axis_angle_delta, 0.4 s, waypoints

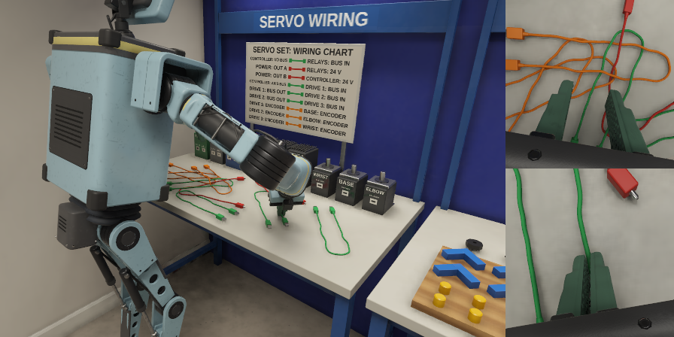R 354 -387 16, 33 38 -87, 75 -66 0, 4. L 393 66 194, 27 -14 -95, -47 -88 0, 34. Base. Camera -543 -988 566, 73 60 -34, 64 -77 2

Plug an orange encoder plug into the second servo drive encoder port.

right position: 0.0 0.0 1.5; gripper: 0.0
left position: 0.0 0.0 0.0
base: -0.1 0.0 0.0
